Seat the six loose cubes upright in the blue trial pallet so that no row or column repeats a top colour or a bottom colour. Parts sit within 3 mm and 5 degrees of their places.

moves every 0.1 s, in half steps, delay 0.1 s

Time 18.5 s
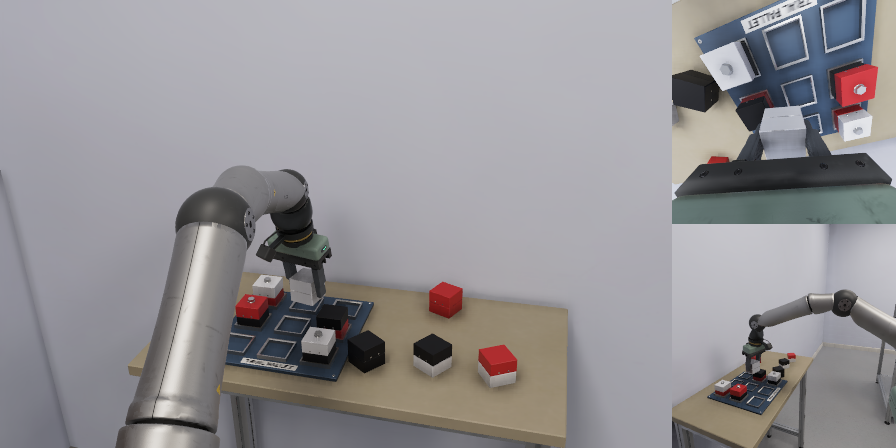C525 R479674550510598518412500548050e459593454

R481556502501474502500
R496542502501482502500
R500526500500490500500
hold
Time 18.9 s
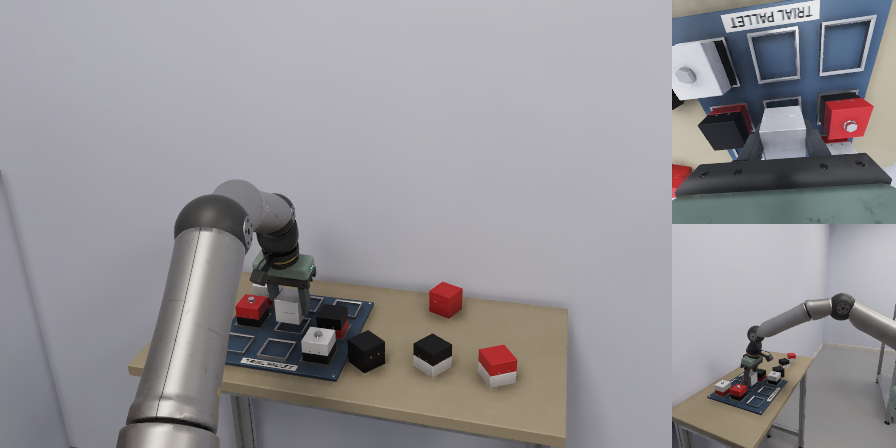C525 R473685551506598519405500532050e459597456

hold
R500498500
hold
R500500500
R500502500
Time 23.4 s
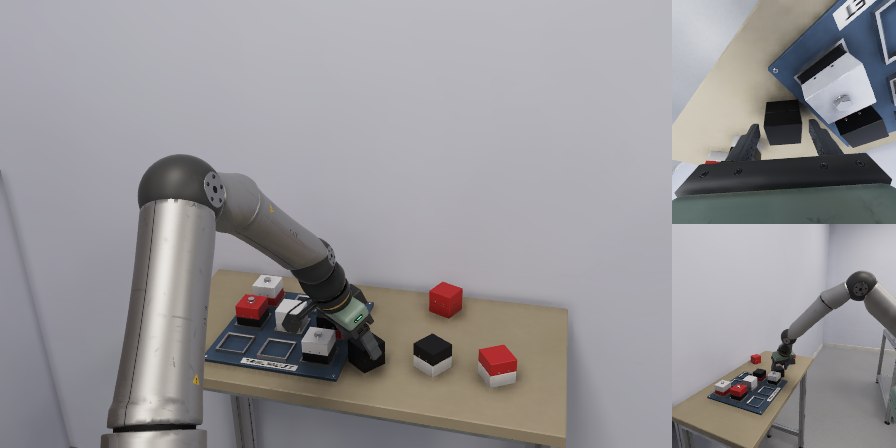C525 R508688521535590525441500581070e453578443

R508524507
R504512503
R503506501
hold
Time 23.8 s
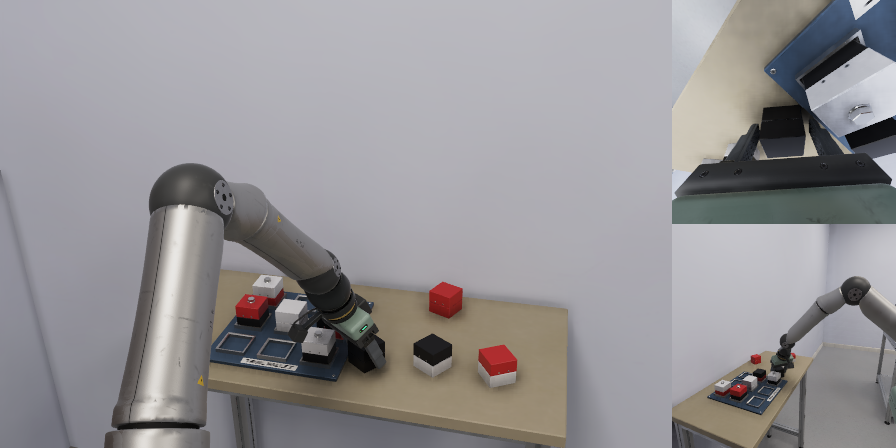C525 R509692522535590525441500581070e455582446

hold
R502498499500500500468
hold
R500500500
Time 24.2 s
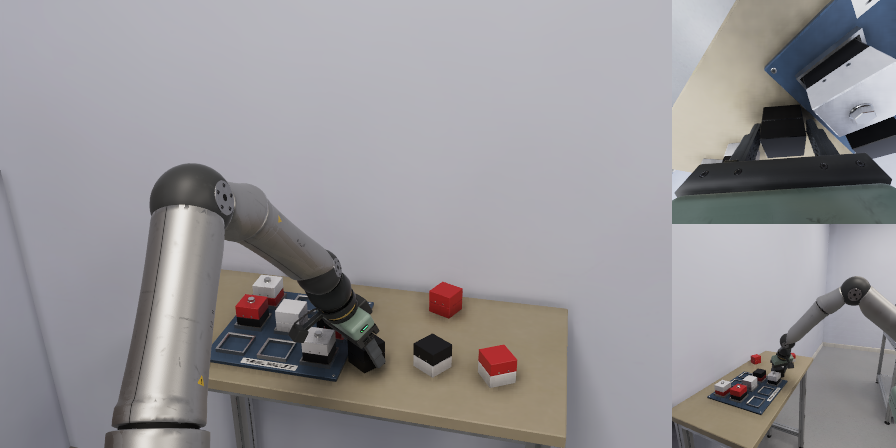C525 R510692522535590525441500581050e455582446

hold
hold
hold
R500486500
R498468501
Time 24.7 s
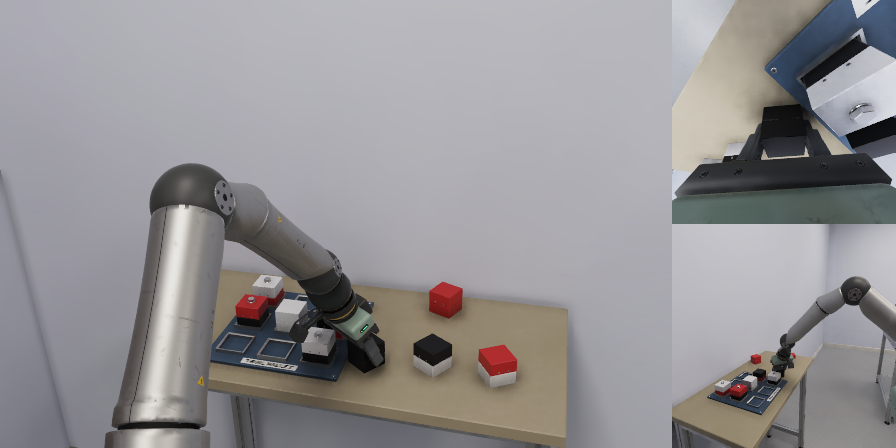C525 R510692522535590525441500581050e455582446

R496440506
R491420518
R476424542500494500500
R462442564500484500500
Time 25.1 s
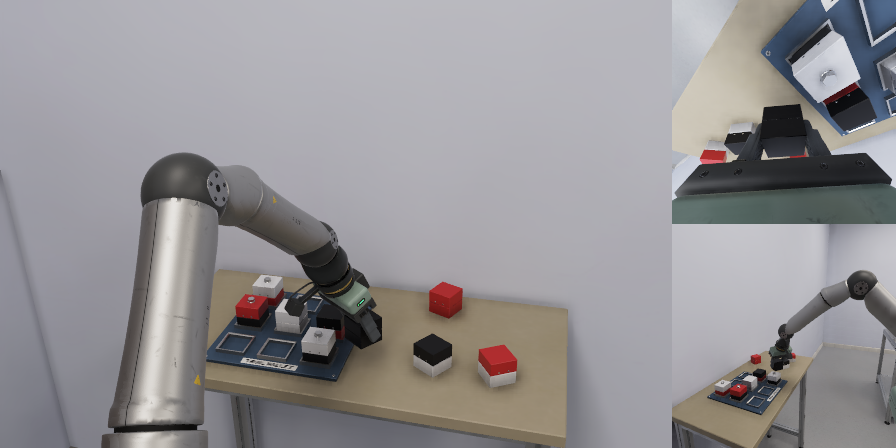C525 R508678525535590526441500581050e454577442

R453466582500478500500
R449486588500474500500
R445498590500472500500
R447500589502472499500
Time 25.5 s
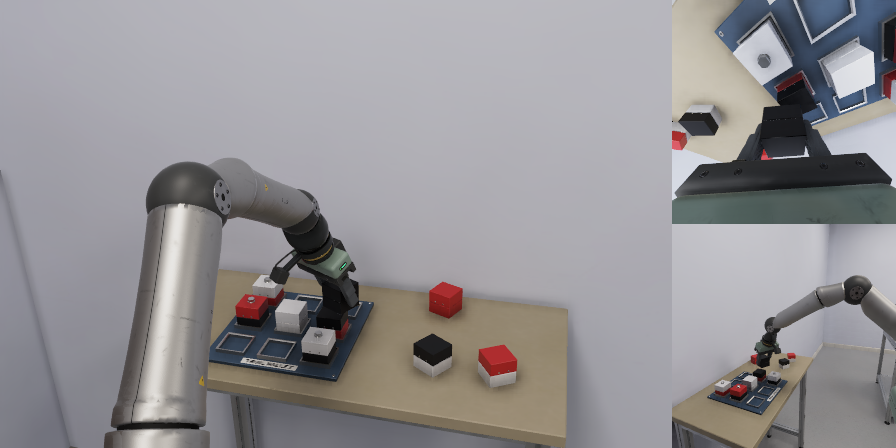C525 R497672544529591530427501569050e454581445

R447500589502472499500
R447506589500470500500
R451522583501470502500
R456540571503472501500
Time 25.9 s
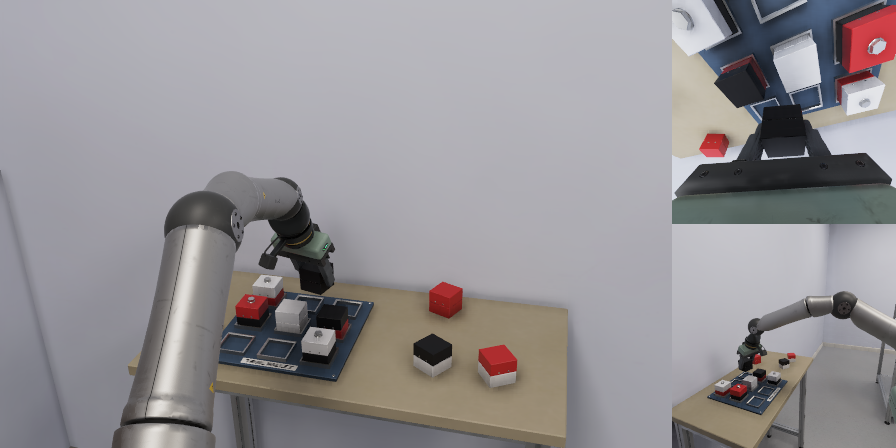C525 R486673561523591535415501553050e456595455

R469550548502472499500
R483552526502472499500
R495540509503480501500
R499524503501490502500
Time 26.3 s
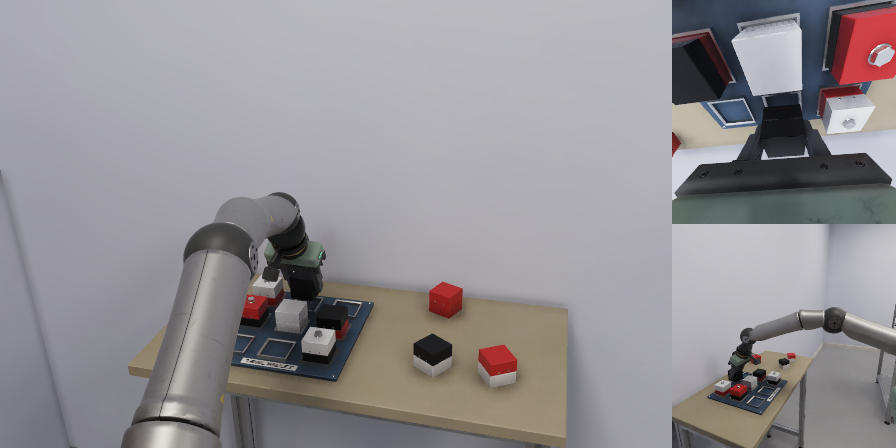C525 R479684572514590540405500532050e459609461

R497510499
hold
hold
hold
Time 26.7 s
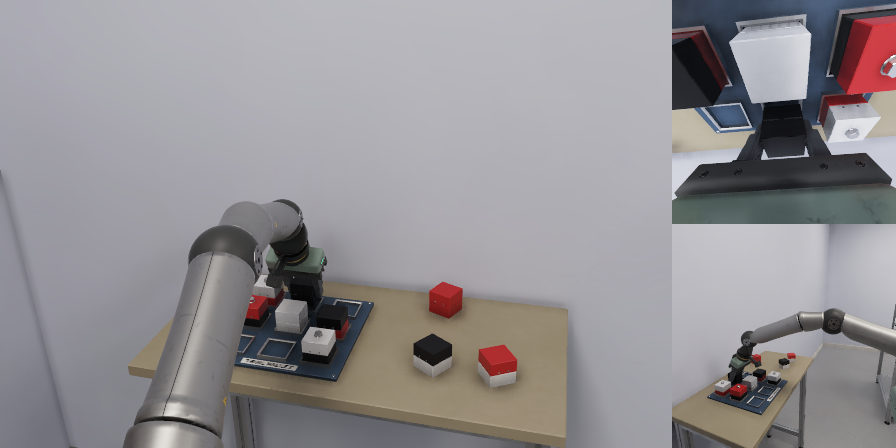C525 R479686572512590541404500530050e460610462

R500504500
R500508500
R501512502502498499500
R500514500
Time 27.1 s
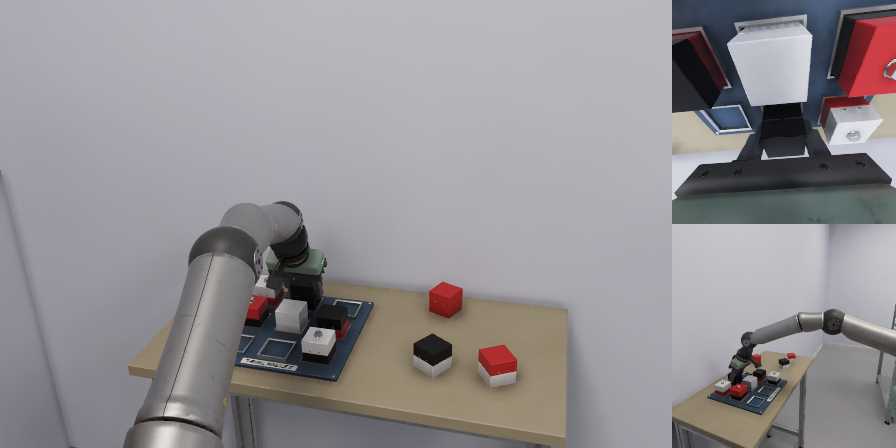C525 R479688573512590541404500530050e460610462

R502514499
R500510500
hold
hold
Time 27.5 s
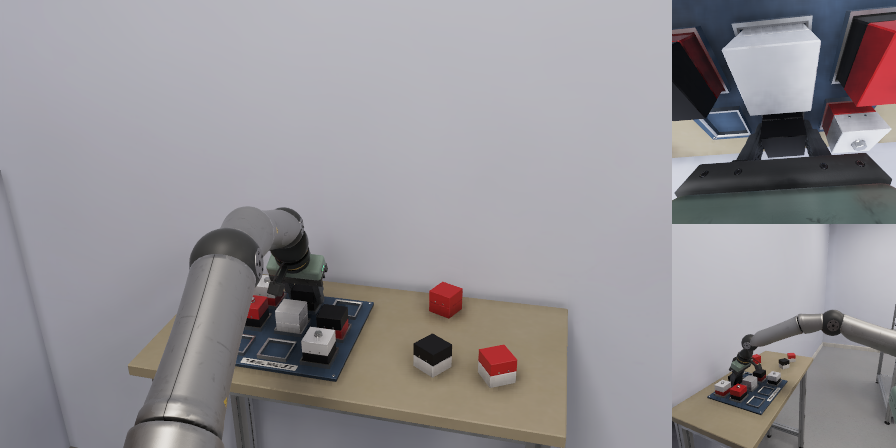C525 R479690573513590542404500529050e460611462

R500502500500500500520
hold
hold
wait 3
R500486500
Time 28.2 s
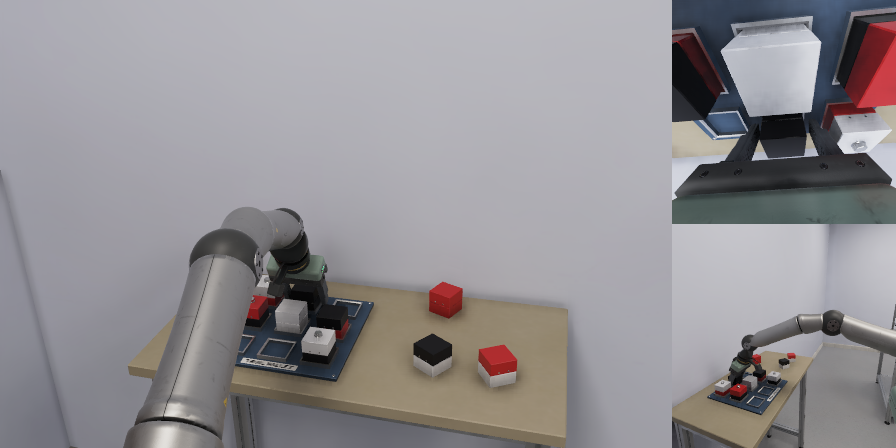C525 R479691573513590542404500529070e460611462

R500468500498502501500
R500440500496506502500
R504424494495508503500
R526434475492512506500
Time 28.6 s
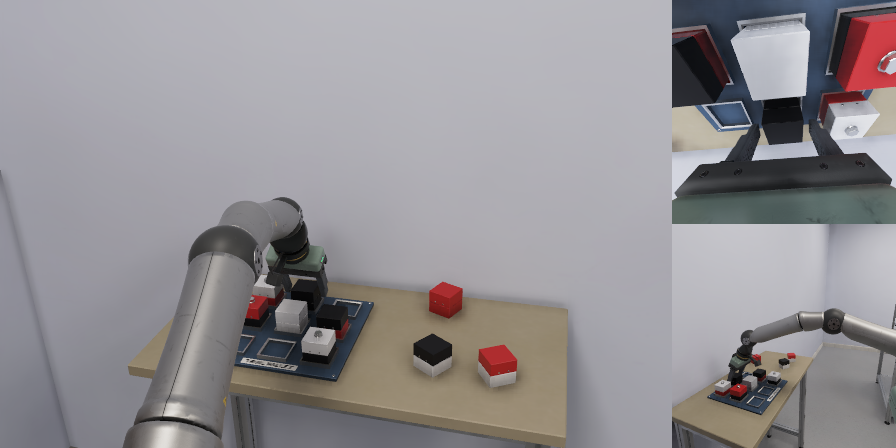C525 R479683573513591540405500531070e460610462

R551456454490516507500
R567480440488518508500
R570494434488518508500
R574502432488516508500
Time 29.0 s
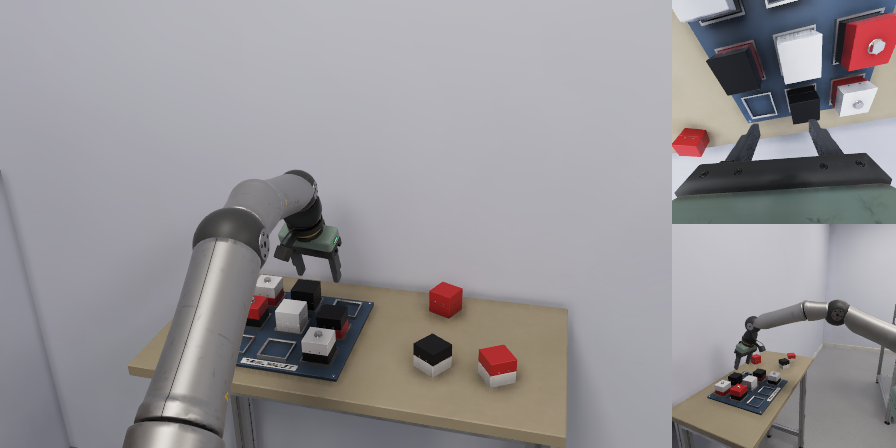C525 R487673565513593534408498540070e464601457

R574500432488516508500
R572500433488518508500
R572502433488518508500
R571502431488516508500
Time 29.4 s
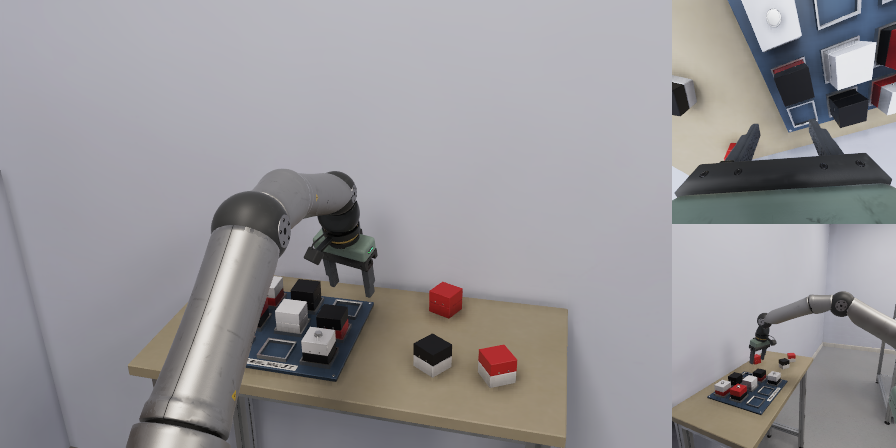C525 R505673548510597523416497554070e472594452

R574502432488516508500
R572500433488518508500
R572502433488518508500
R570506434490516507500
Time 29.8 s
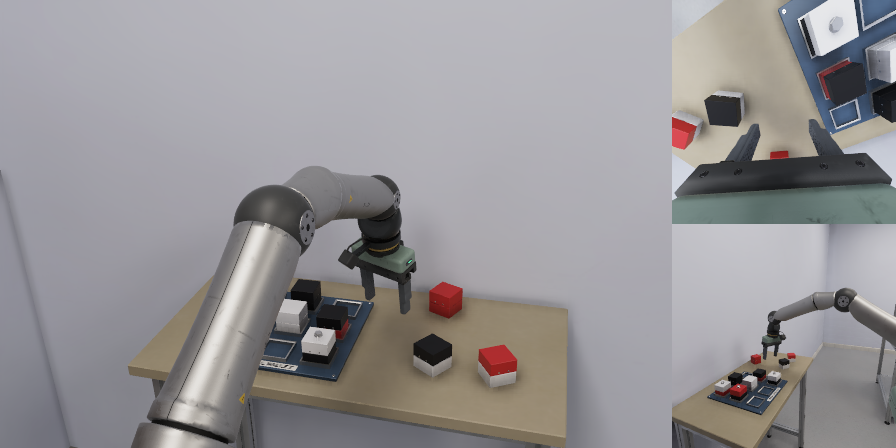C525 R521673533507599513424497565070e480590447

R566510438490516507500
R553518448488518508500
R539526462488516508500
R521528479491510504500
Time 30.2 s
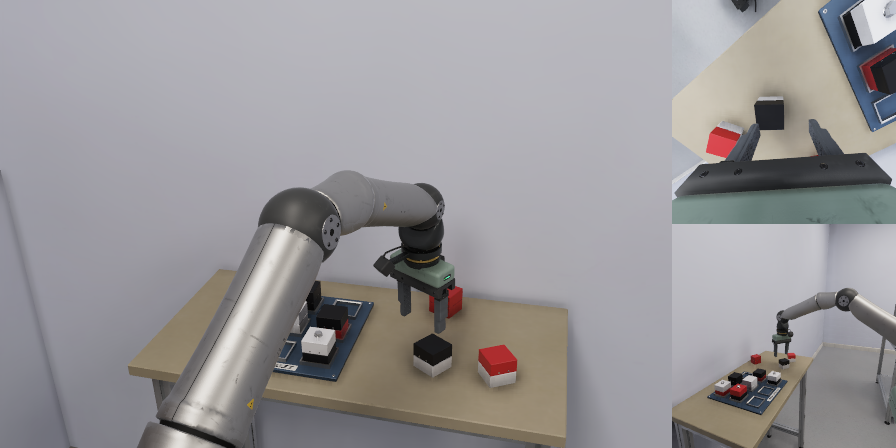C525 R536675520502600505433498574070e488591444

R509520491496506502500
R501510497498504501500
R502502499
hold
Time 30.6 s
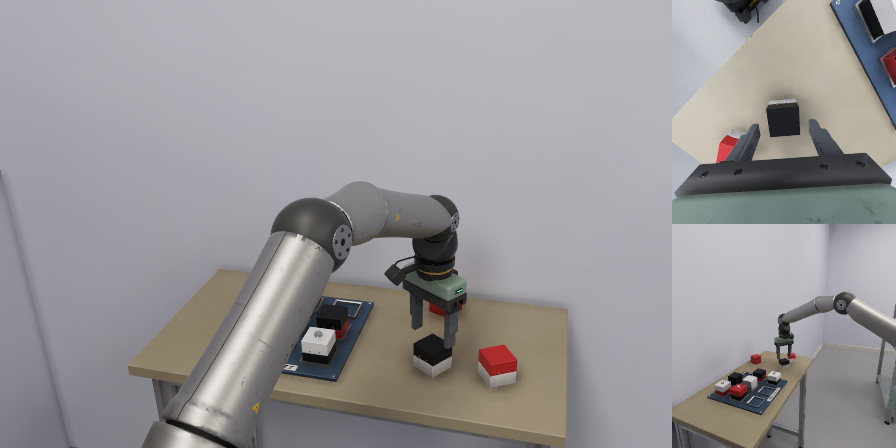C525 R539680517500600500438500578070e491594445

R500500500
R500502500
R500516500
R500532500500498500500
R498544501
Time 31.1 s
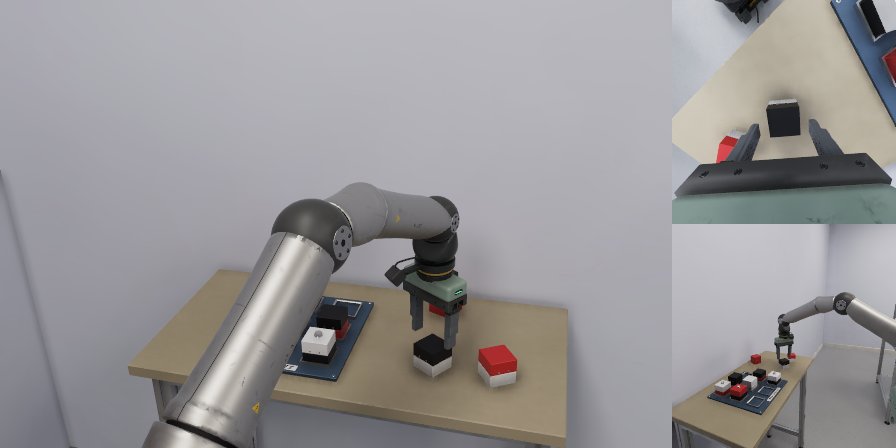C525 R539681517500600500438500578070e491595445

R500550500
R500540500
R500526500
R500514500
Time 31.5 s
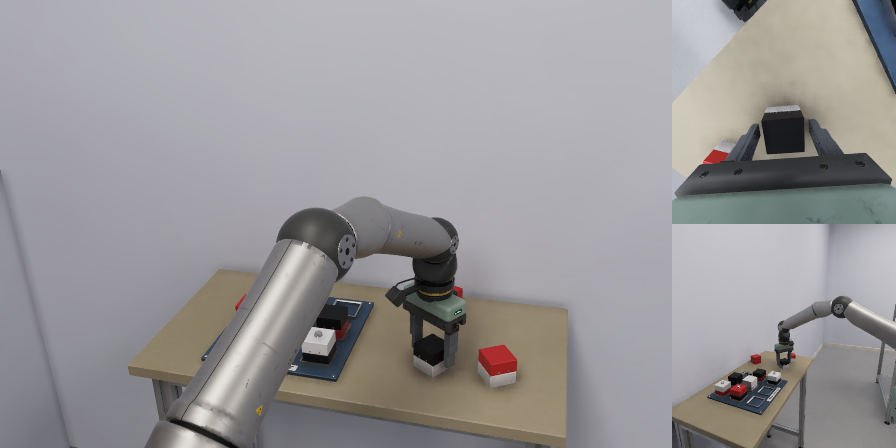C525 R539690517500600500437500578070e492599447

R500506500
R500502500
hold
R500500500499500498468
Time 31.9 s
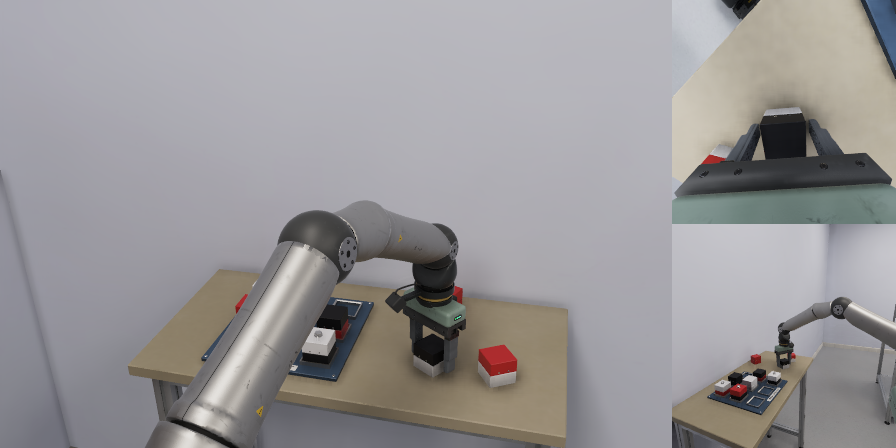C525 R539693517500600500437500578070e492600447

hold
R500500500500500500500
R500500500
hold
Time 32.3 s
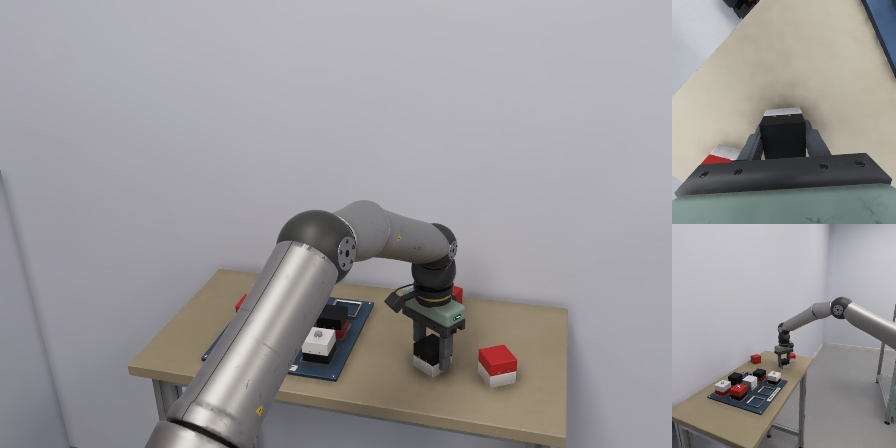C525 R539693517500600500437500578050e492600447

hold
R500484500
R498466501
R486440504
R468424506
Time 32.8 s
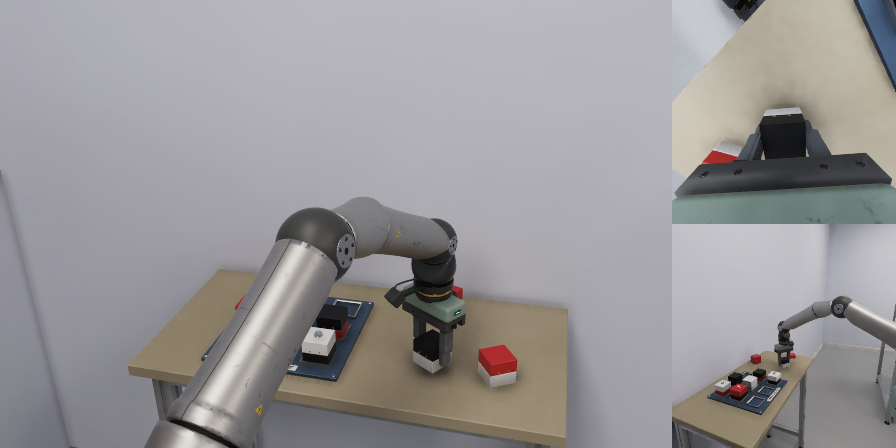C525 R539689517500600500437500578050e491598447

R442426512500496500500
R422444517500490500500
R408466521500486500500
R401482520498484501500
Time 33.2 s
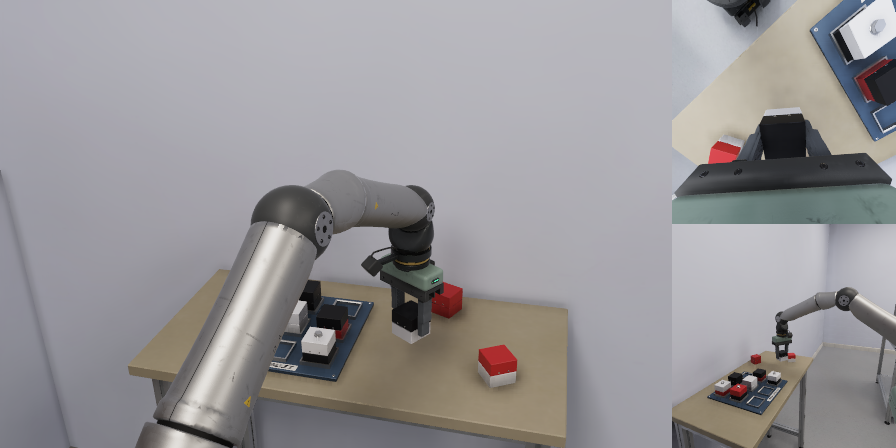C525 R527675520501600500434500575050e484589444

R398494522498484501500
R398498522500484500500
R398498522500482500500
R398498522501482502500
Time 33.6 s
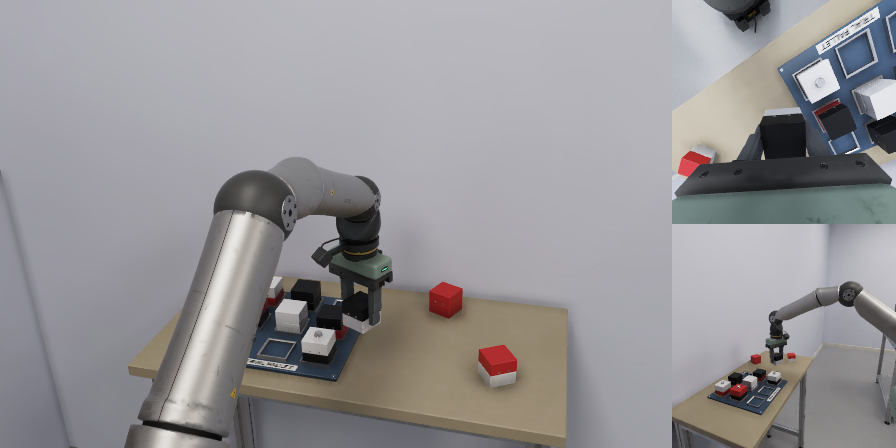C525 R504673524501600500425501567050e473584445

R398500524501484502500
R399500521500484500500
R399498521500482500500
R398498522500482500500
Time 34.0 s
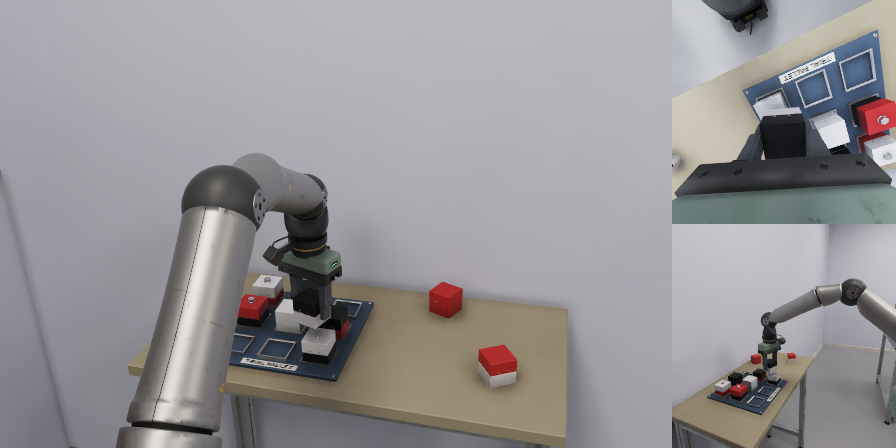C525 R484673529500600500418500558050e463583446

R398500522500482500500
R399504521500484500500
R407520519501484502500
R418538519501482502500
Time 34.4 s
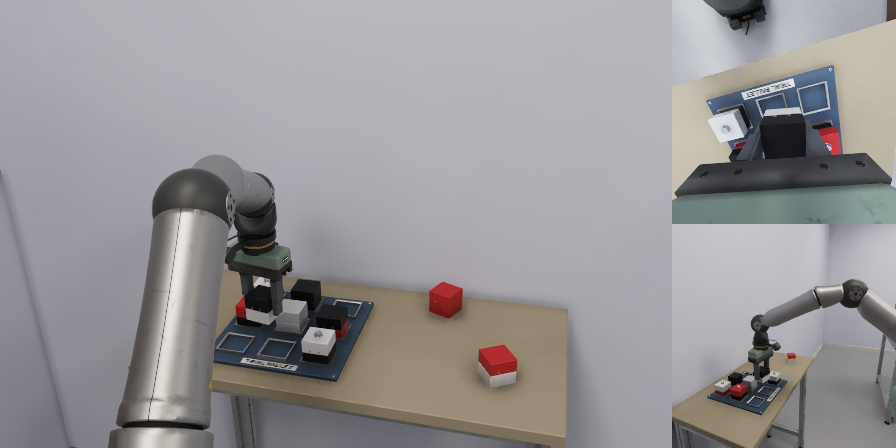C525 R459673534500600500410500545050e454585448

R444550513500482500500
R470552507500484500500
R488540503501488502500
R497524499500494500500
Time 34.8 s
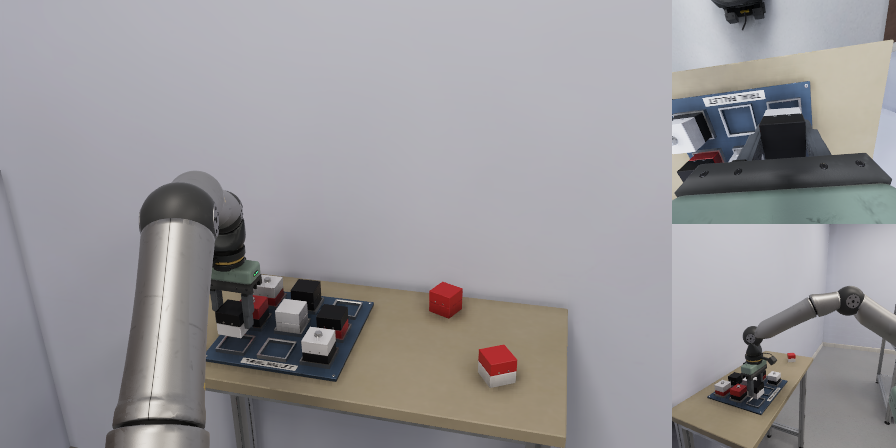C525 R446683537500600500405500532050e449591453

R502510499
hold
hold
hold
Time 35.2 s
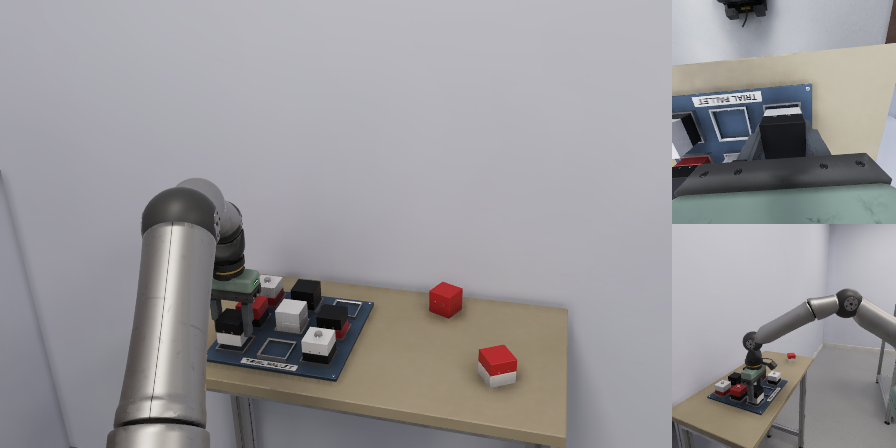C525 R445687537500600500404500530050e449593453

R500504500
R501508497
R501512497
R500514500
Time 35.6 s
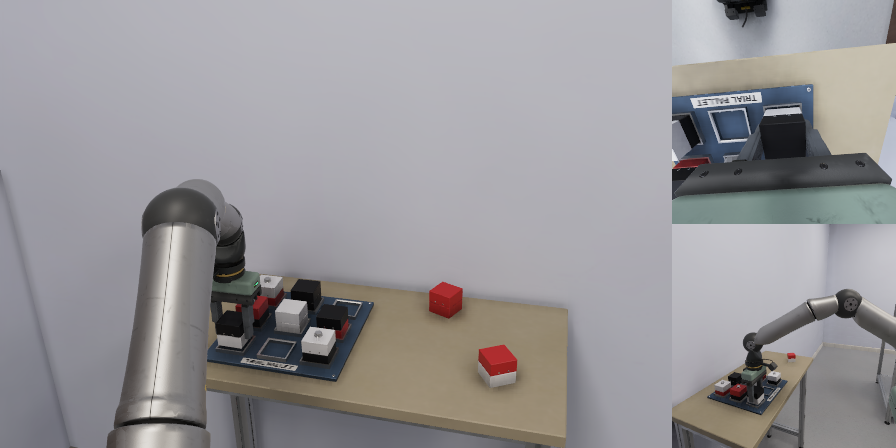C525 R446688536500600500405500530050e449593454

R501514502
R500510500
R500506500
hold
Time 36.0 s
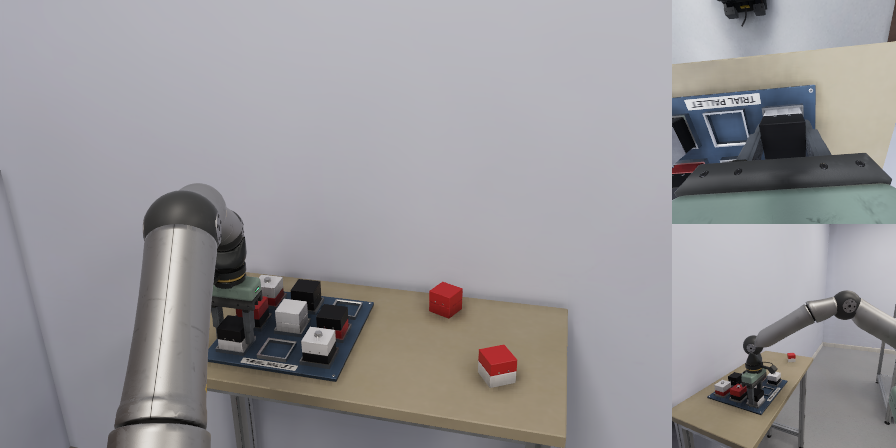C525 R446691537500600500405500530050e449594454

hold
R500500500500500500520
hold
hold
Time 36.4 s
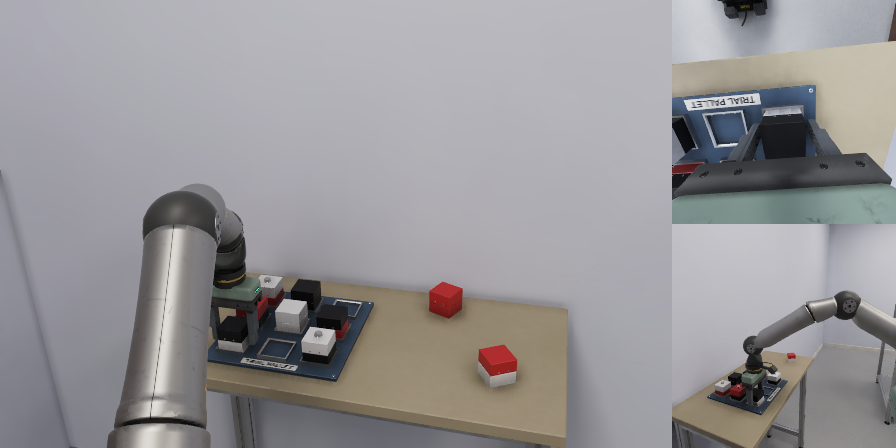C525 R446691537500600500405500530070e449594454

hold
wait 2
R500484500
R500464500500498500500
R504436498502496499500
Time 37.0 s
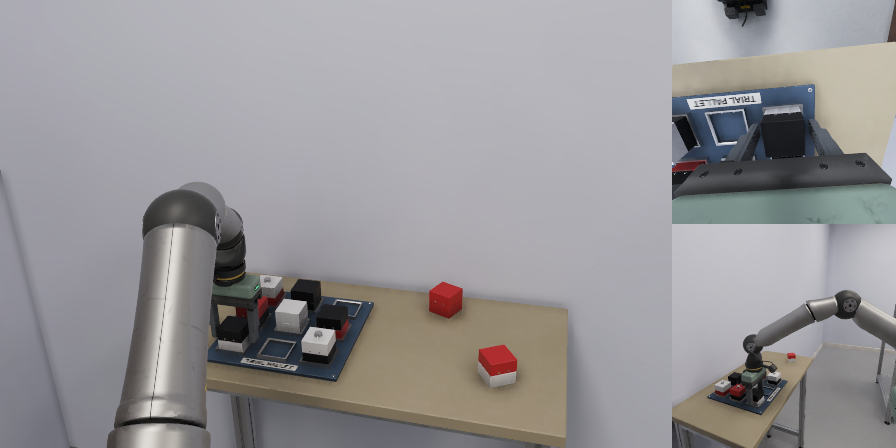C525 R446690537500600500405500530070e449594454

R514420496504494500500
R547436487507492501500
R583466479509490500500
R600486473508488498500
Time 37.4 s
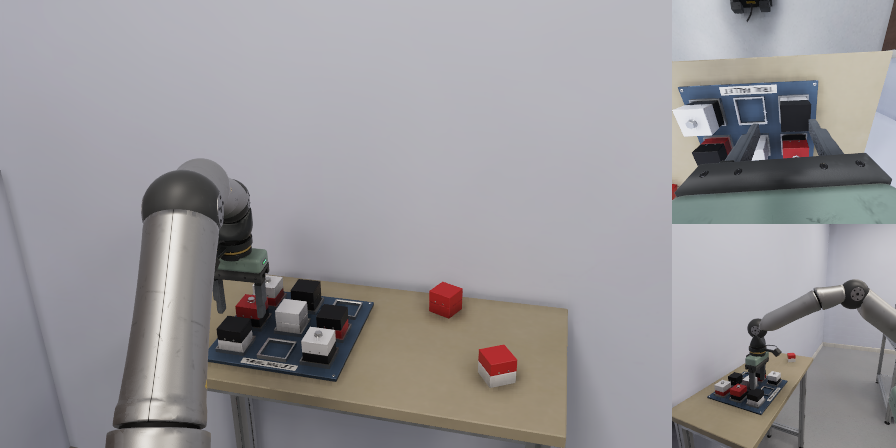C525 R453675535500600504403499524070e452585448

R602496472508488498500
R604500471509488500500
R605500470509488500500
R604500471509488500500
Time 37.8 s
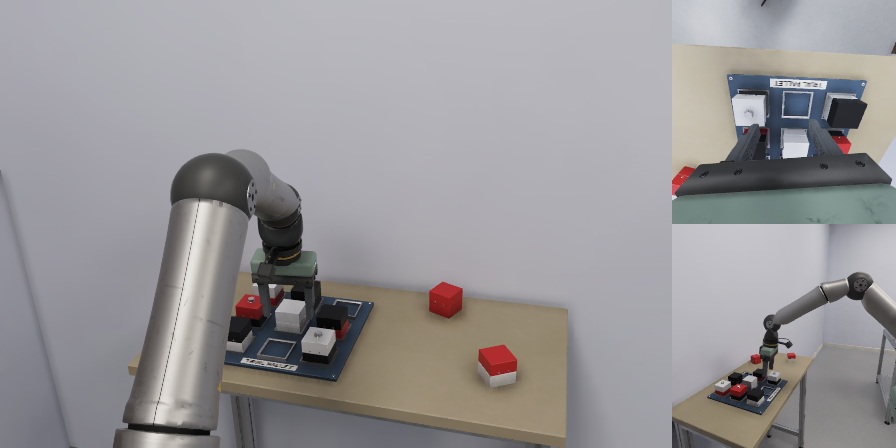C525 R476674528500599511401498515070e463578441

R604500471507488501500
R604498473508488498500
R604500471508490498500
R604500471509490500500
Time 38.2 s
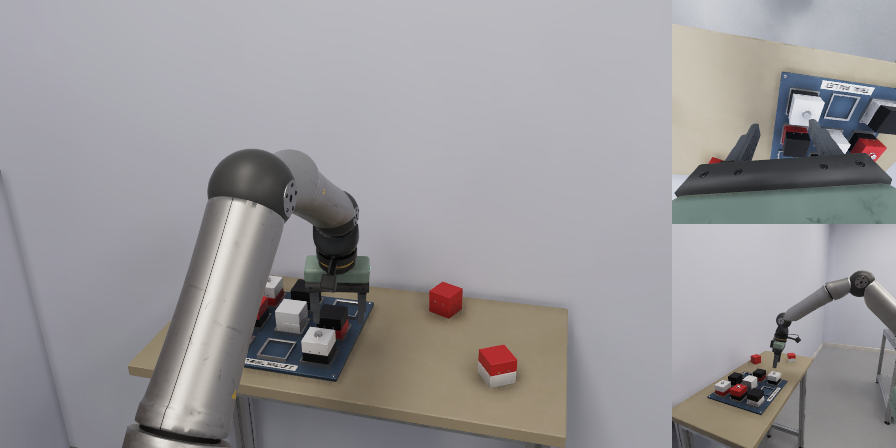C525 R499673522499598518400498505070e475575435

R604500471509488500500
R604500471509488500500
R604500471509488500500
R604500471508488498500
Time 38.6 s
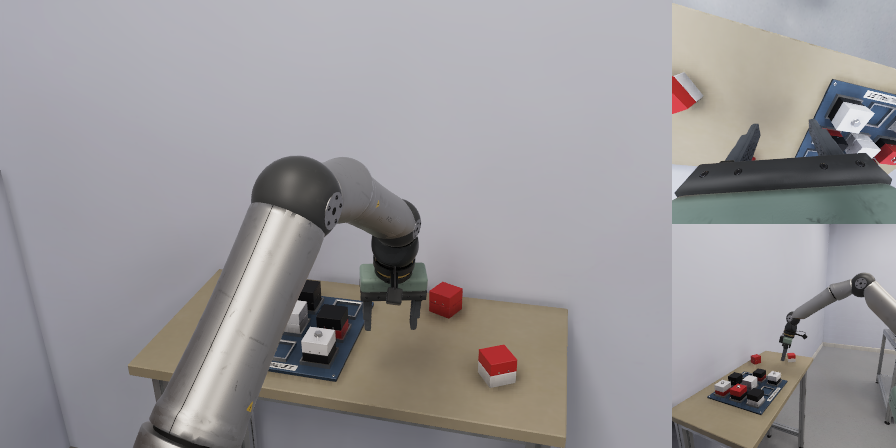C525 R523674515496597524400497496070e488575429

R602498472509488500500
R602500472509490500500
R605500470509490500500
R600506473509488500500
